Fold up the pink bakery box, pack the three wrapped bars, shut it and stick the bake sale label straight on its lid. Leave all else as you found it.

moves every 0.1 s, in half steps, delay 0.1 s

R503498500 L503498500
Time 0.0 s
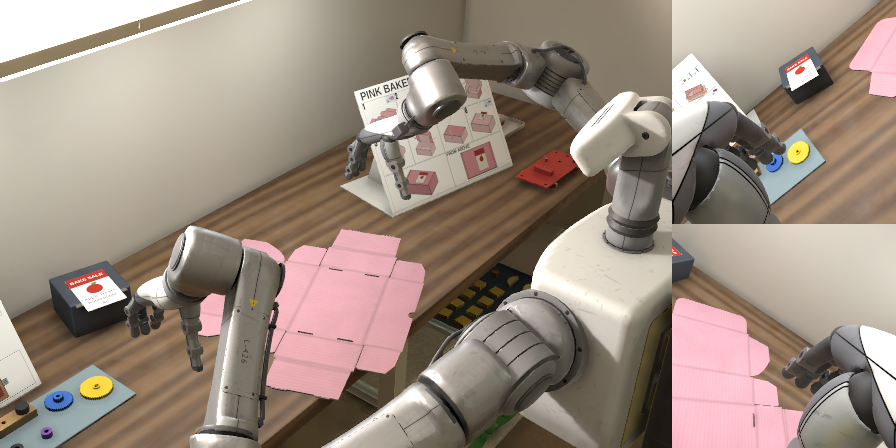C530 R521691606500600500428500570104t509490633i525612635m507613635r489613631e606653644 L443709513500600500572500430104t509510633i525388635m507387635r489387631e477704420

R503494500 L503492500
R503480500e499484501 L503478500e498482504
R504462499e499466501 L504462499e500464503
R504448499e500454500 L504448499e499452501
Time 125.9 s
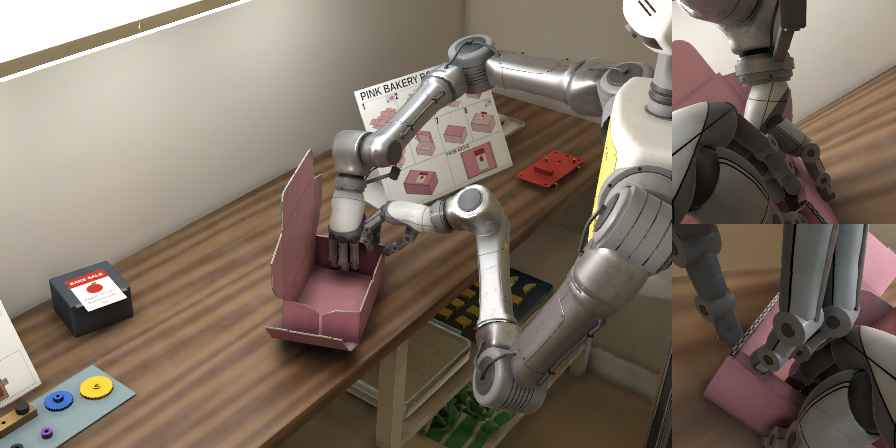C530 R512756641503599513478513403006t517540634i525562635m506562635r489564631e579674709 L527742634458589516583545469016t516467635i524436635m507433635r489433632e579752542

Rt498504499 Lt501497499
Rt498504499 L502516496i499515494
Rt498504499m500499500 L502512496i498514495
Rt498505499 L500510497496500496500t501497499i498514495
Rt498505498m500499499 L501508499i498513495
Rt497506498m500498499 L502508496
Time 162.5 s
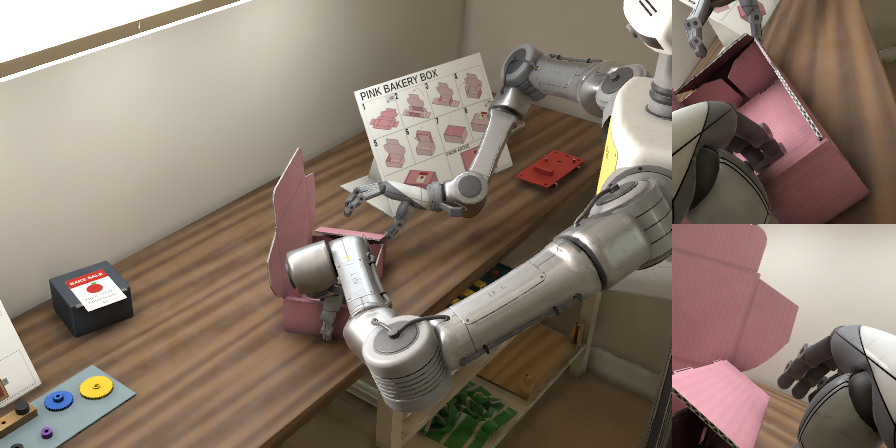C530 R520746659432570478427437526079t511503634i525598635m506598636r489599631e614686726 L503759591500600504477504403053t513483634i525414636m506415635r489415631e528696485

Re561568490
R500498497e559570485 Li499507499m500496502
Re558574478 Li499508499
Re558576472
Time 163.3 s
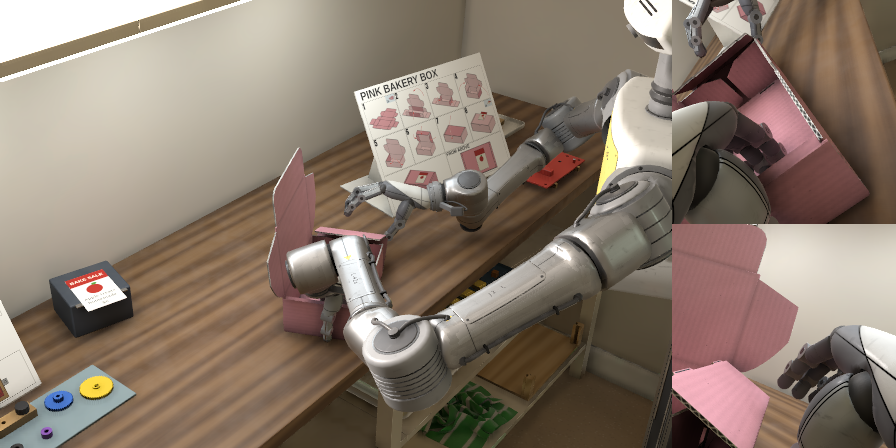C530 R520746659432569478427436526079t511503634i525598635m506598636r489599631e639715718 L503760591500600504477504403052t513483634i525414635m506416635r489415631e528696486

Re544576439 Lm501495502
R500498497e539572435
R500498497e533566432
Re526562431 Li500508500
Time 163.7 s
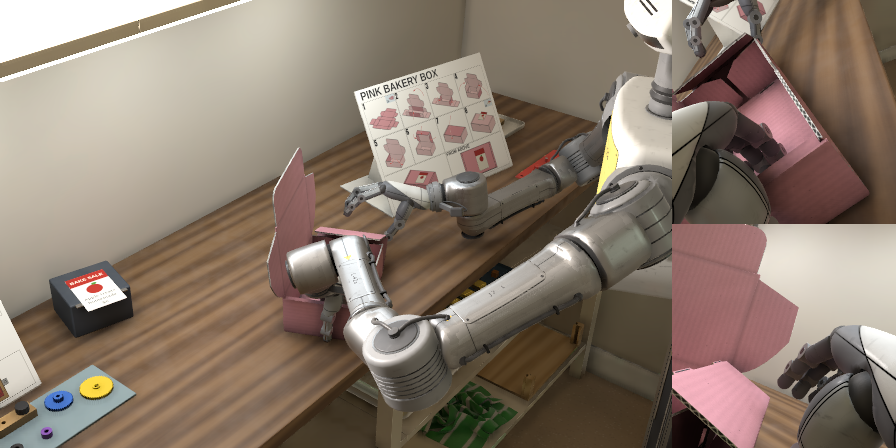C530 R520746659431569477427436526079t511503634i525598635m506598636r489599631e649730706 L503760591500600504477504403052t513483634i525416635m506415635r489415631e528696486

Re521556430
R500498494501502504500e518556427
R501494483505506512500e519558413
R503492473506508519500e519558399 Li499506500
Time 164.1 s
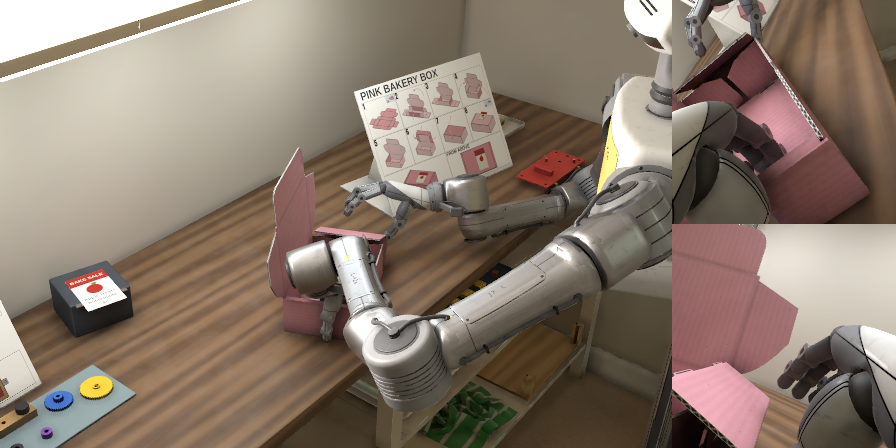C530 R520746659430568478428435526079t511503634i525598635m506598636r489599631e654742692 L503760591500600504477504403051t513483634i525416635m507415635r489415631e527696486

R503492470507510523500e520556385
R502490469508502517500e510538416
R492482459505484506500t500500499e484498509
R485480457503470497500e461460591
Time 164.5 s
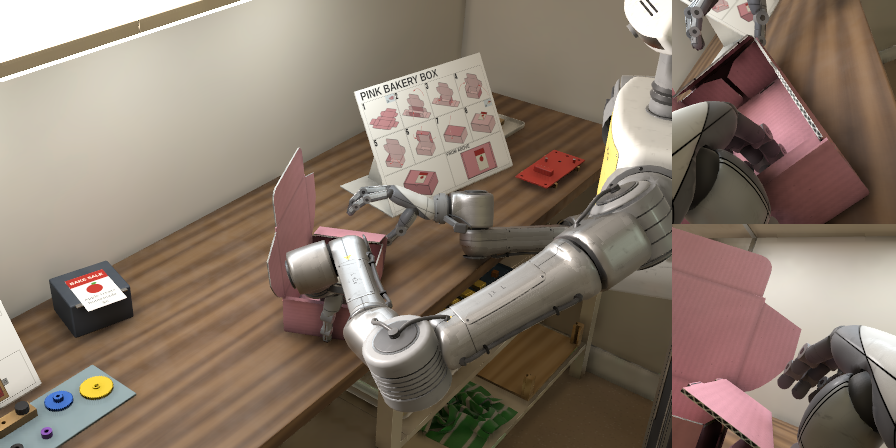C530 R520744653421559484439425525079t511503634i525598635m506598636r489599631e658753672 L503759591500600504477504403052t513483634i525416635m506415635r489415631e527696486

R486484467502466490500e451440622 Lm501497502
R490488477502468487500e449430619
R491490478504468486500e446424608 Li500506500
R491492481504470486500e448422592 Li500505500
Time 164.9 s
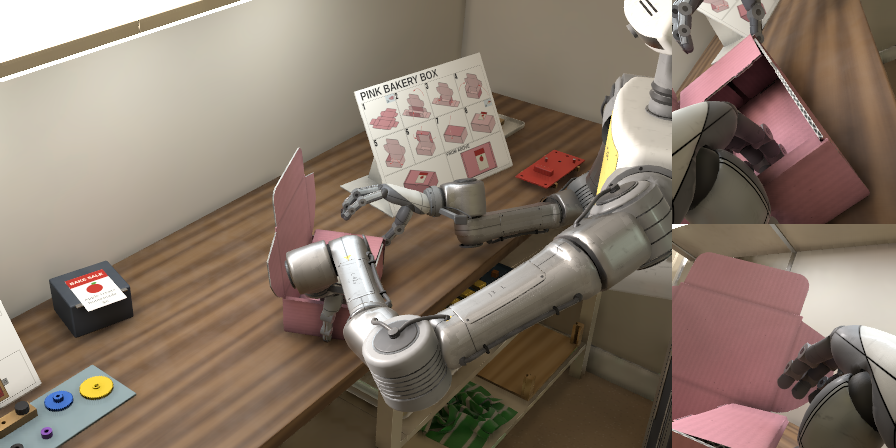C530 R518741646429563469431428509080t511502633i525598635m506598636r489599631e649742692 L503759591500600504477504403051t513483634i525417635m506415635r489415631e527696486

R494494484505472490500e457432571
R496496487505474493500
R498498489506474495500t500502501
R498500489506476495500 Li499505500
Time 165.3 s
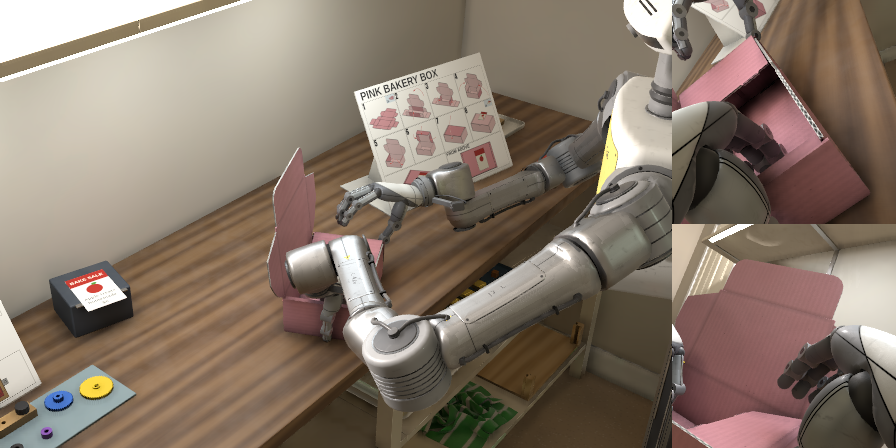C530 R517740642441569458426433492080t511503633i525598635m506598636r489599631e640728708 L503759591500600504477504403051t513483634i525416635m507415635r489415631e527696486

R498500489509478495500 Li499504500
R498502489510480493500
R499502490512480492500
R498504491513484491500
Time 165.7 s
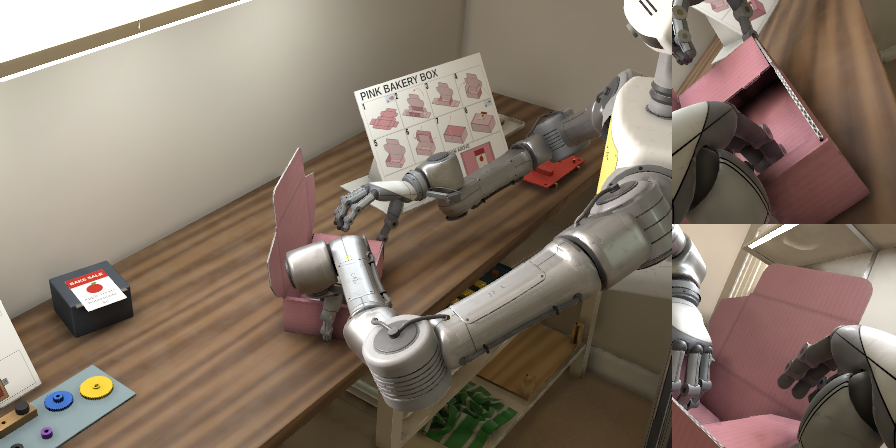C530 R517740640451574454426437476078t511504634i525598635m506598636r489599631e632717716 L503759591500600504477504403051t513483634i525416635m507415635r489415631e527696486

R496504490516488491500
R496504490518492490500 Li500503500
R496504490518494490500
R496506490518496490500
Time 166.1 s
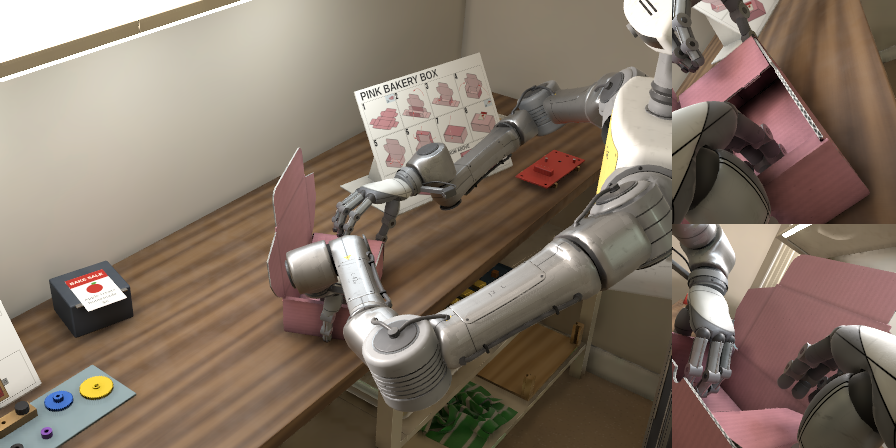C530 R517742638461582458426445462078t511504634i525598635m506598636r489599631e622702722 L503759591500600504477503403052t513483634i525416635m507415635r489415631e527696486

R495508491518500490500
R493508493518502490500t500500499
R492508494519504491500
R492508494519506491500
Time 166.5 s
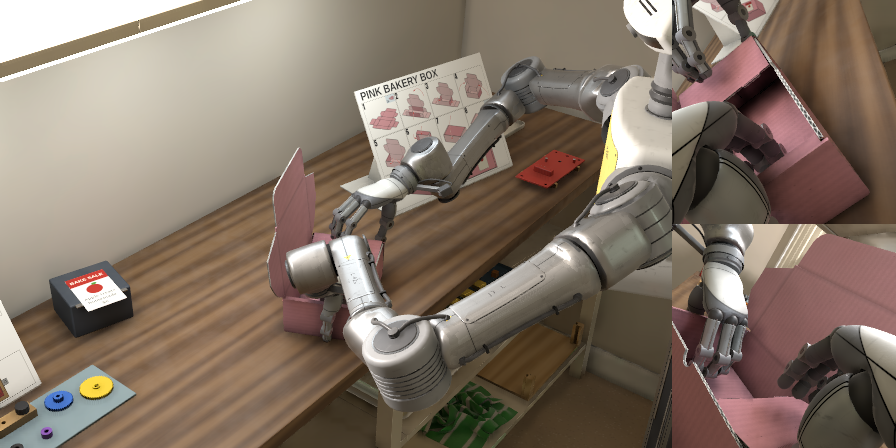C530 R516744637467589469422456455079t511503634i525598635m506598636r489599631e612690724 L503759591500600504477503403052t513483634i525416635m507415635r489415631e528696486

R492508494519508491500e449454492
R490508495516510491500e452462489 Li499502500
R489508497515510492500e455470486 Lm500496502
R493506501517504492500 Li499502501
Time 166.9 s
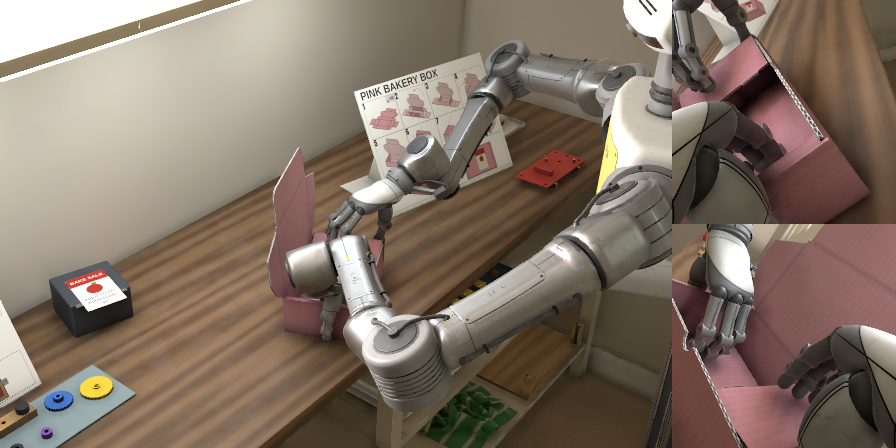C530 R515746637472594483417467455079t511503633i525598635m506598636r489599631e602681723 L503759591500600504477503403052t513483634i525416635m507415635r489415631e528696486

R504502507525492491500t500501501 Lm500497503
R509498510523484493500
R507498507512488495500
R503498503 Li500502500
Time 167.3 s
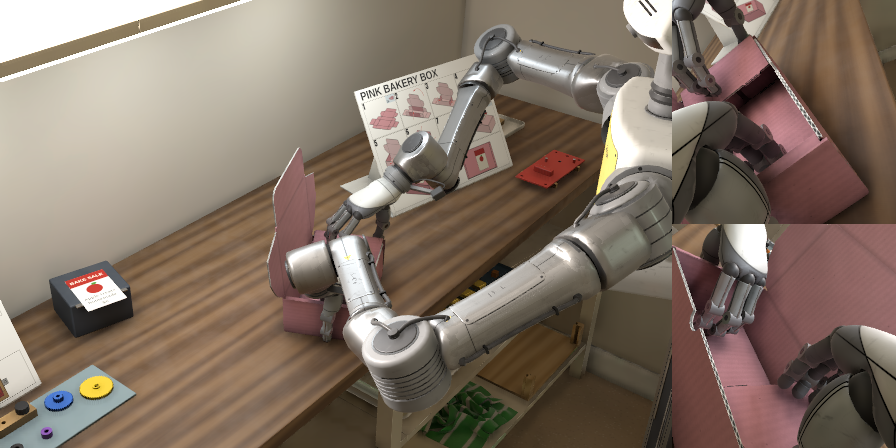C530 R515747639477597496418478448079t511503634i525598635m506599635r489599631e595671721 L503759591500600504477504403052t513483634i525416636m506414636r489415631e528696485

R501500501501500499500
R500500500 Lm501498502
hold
R499500499501498499500t500501500i500497500m500497500r500497500
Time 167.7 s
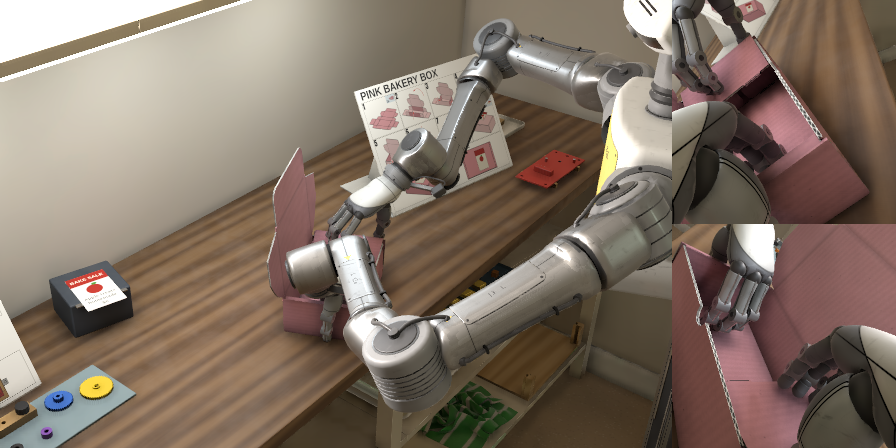C530 R515746640478598497418480446079t511504634i525598635m507600635r489599631e595669721 L503759591500600504477504403052t513483634i525416636m506415636r489415631e528696485

R500500500504494499500t501504500i500494500m500494500r500493500 Lm500498501
R500498500504492499500t501508500i500491500m500491500r500490500
R499496501503490497500t502510500i500489500m500488500r500489500 Li500501499
R496496504500490497500t502510500i500489500m500488500r500489500
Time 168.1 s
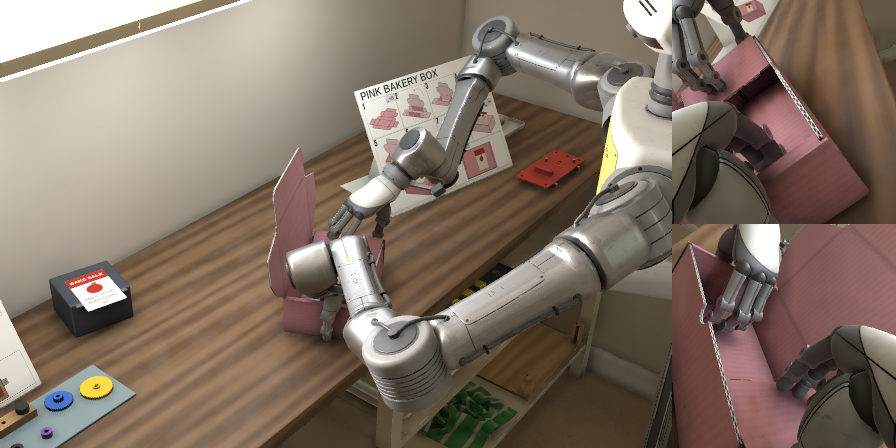C530 R515746640478598499420482442071t511507634i525592635m507597636r489593631e594667721 L503759591500600504477504403052t513483634i525416636m506415635r489415631e528696485

R497498506499488496500t502509500i500489500m500488500r500489500
R497498506499488493500t500498500i500489500m500488500r500488500
R497498506499486493500i500495500m500487500r500488500 Lm500499502
R498500507499486493500i500495500m499487499r500495500 Li500502501
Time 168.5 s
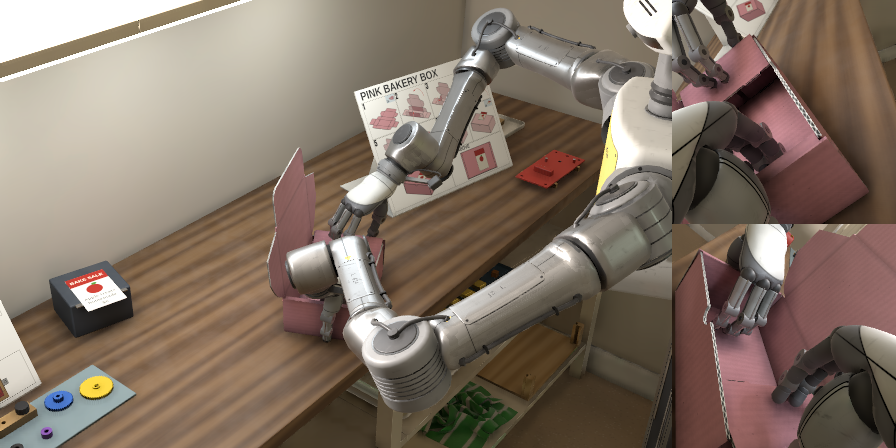C530 R515745640481598497426483435051t513516634i525578635m507587636r489583632e592662720 L503760591500600503477503403052t513483634i525415635m506414635r489415631e528696486

R501500507500484494500t500505500m499498499r500494500
R501500507502482493500t501519498i499491498m499495498 Lm500500502
R498500507500480492500t503532494i498485496m500491497r500495499
R497500506499478493500t503534491i498482494m500488497r500495499
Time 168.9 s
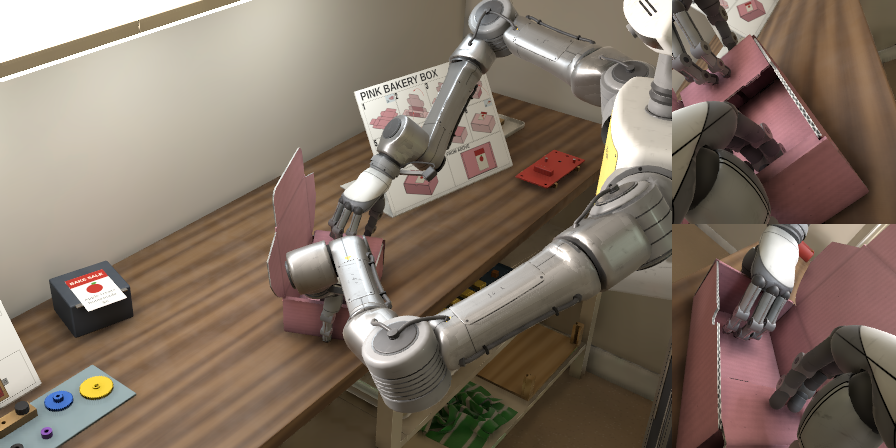C530 R514744641485599494434486426042t513519634i525572635m506582636r489578632e590654718 L503760591500600504477504403052t513483634i525415635m506414635r489415631e528696486

R497498506500478494500t502529491i498482495m500489498r500492499 Lm501500502
R497498503502474493500t501520494m500492499r500494498
R497494503502470493500t499512496i499488497m500494499r500492498 Li500501501
R494492503503468494500t498508498i499491498m500497500r500497499
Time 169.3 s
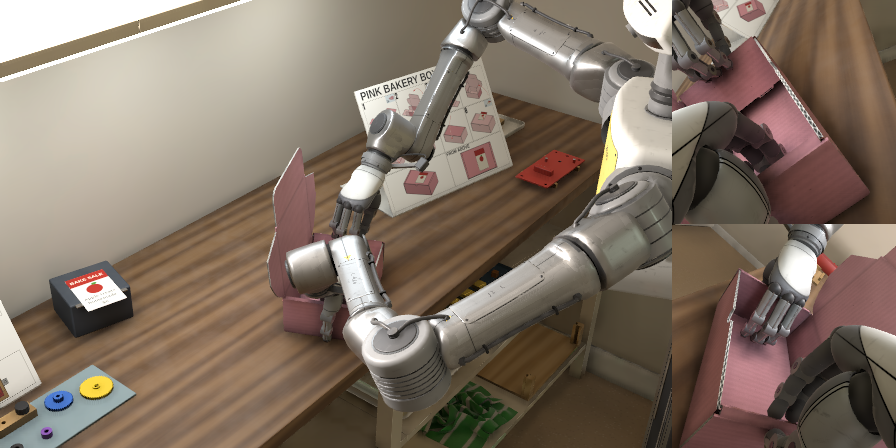C530 R514744643490599492447488416011t517539631i524561633m506569633r489573631e584645713 L503760591500600504477503403051t513483634i525416635m507415635r489415631e527696486

R490492504503470494500t498502500i500493499m500498501r500500501
R488494505503472494500t497498501i500495499m500500501 Lm500500502
R487496506503476494500t496494502i500498500m500502501 Li500501500
R488500505503480494500t496494501m500502501e470496470
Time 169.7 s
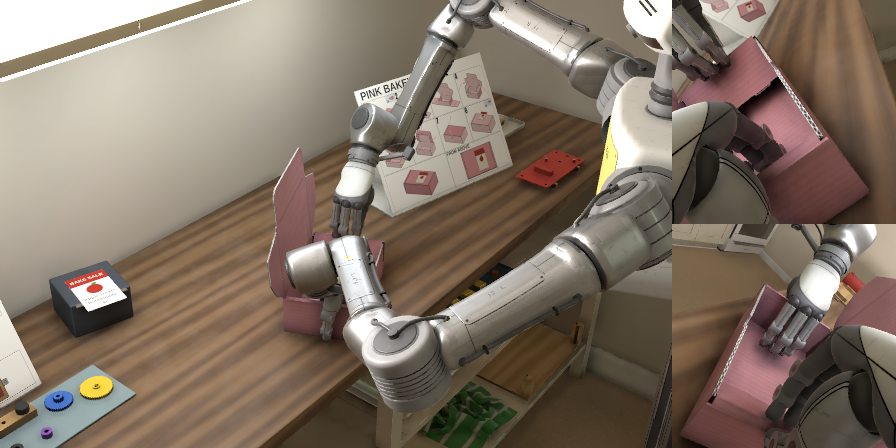C530 R513742643495600491466490406009t517538632i525560634m506566634r489570631e576636704 L503759591500600504477504403052t513483634i525416636m507415636r489415631e528696486

Rt499495502i500507501m500502501r500499500
Rt499495501i500514501m500505501r500503500
Rt499496501i500516501 Lm500501502
hold
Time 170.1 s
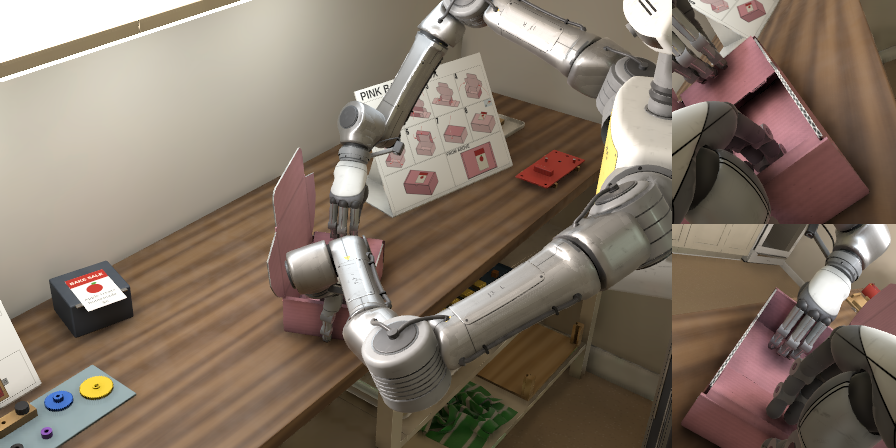C530 R512742644498600492475492404021t515531634i525567635m506569635r489571631e572635701 L503759591500600504477504403052t513483634i525416636m507415635r489415631e528696485

Ri500501500
Ri500497500 L500500500500500500500
Ri500496500m500501501 Li499500500m500500501
Li500499500
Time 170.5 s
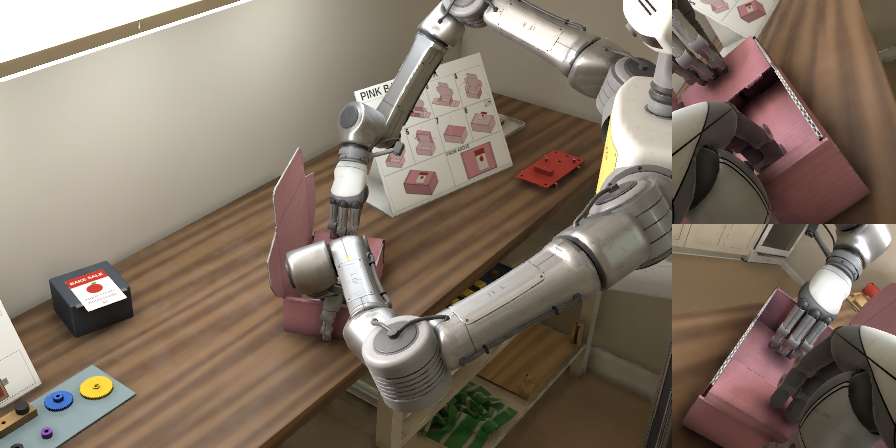C530 R512742644498600492475492404029t515529634i525575636m506572635r489573631e572635701 L503759591500600505477505403051t513483634i525416636m507416636r489415631e528696485

L503502497
Lm499500500
hold
R503500500 L504510496497500500500m500500499
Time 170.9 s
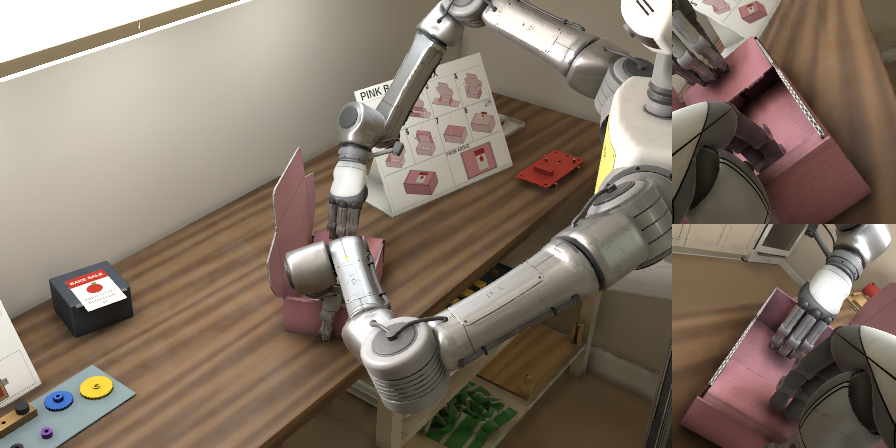C530 R512742644498600492475492404028t515528634i525573636m506573636r489573631e573635701 L502759591500600505477504403052t513483634i525416636m507415636r489415631e528696485

R504500502m500500499 L504516496496500498500
Re501510504 L506516495
Rm500499499 Lm500501500
hold
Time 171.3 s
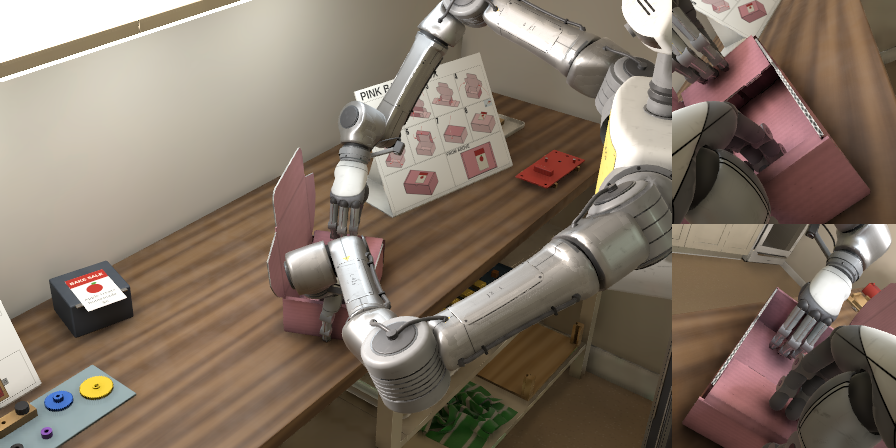C530 R512742644498600493475492404028t515528634i525573636m506573635r489573631e573635702 L503760591500600504477504403052t513483634i525415635m506415635r489415631e528696485

hold
R503506500491496502500
R503512500481492506500m500499500e515560532
R503514500471492507500e523580541
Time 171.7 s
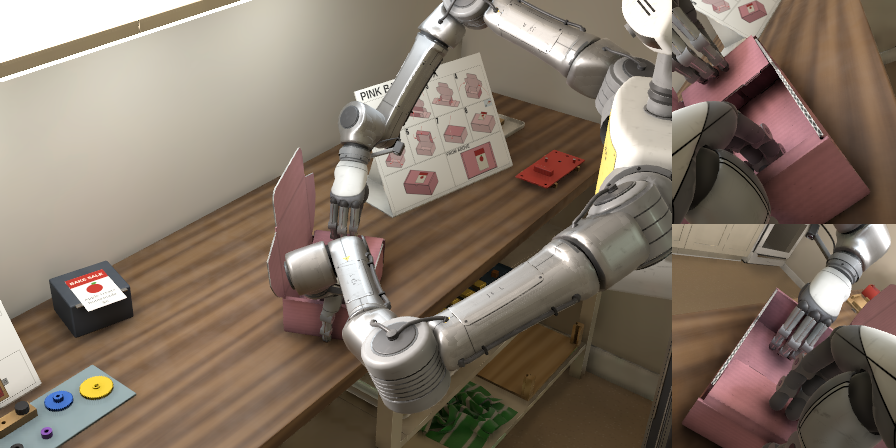C530 R512742644498600490476490404028t515528634i525573636m506573635r489573631e574637703 L503760591501600504477504403052t513483634i524415635m506415635r489415631e528696485

R501516499468498507500
R500514492m500501502 Li501500500
R499512484497500500500 Lt500499500
R498516483511500498500 Lm501501501
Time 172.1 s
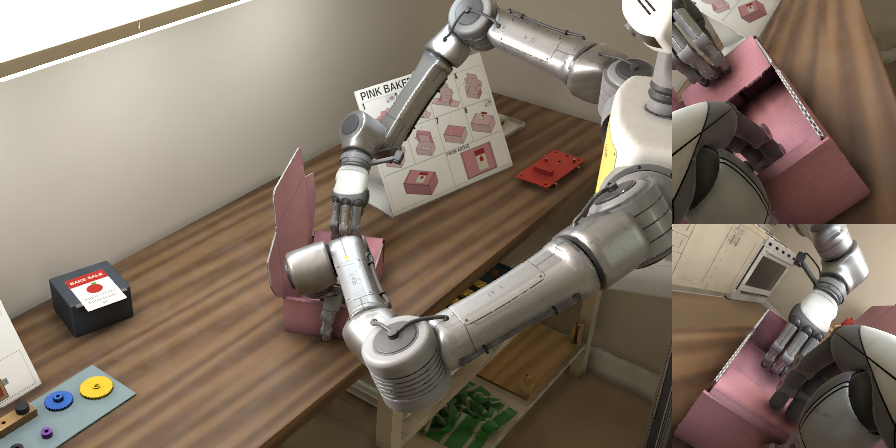C530 R512744643494596472479472406029t515528634i525573636m506572634r489573631e579650710 L503760591500600504477504403052t513484634i524416635m506416635r489415631e528696485

R498520486519500497500t500502500
R500524492523500496500
R500528494524500494500 Li501500501
R499530496522500494500
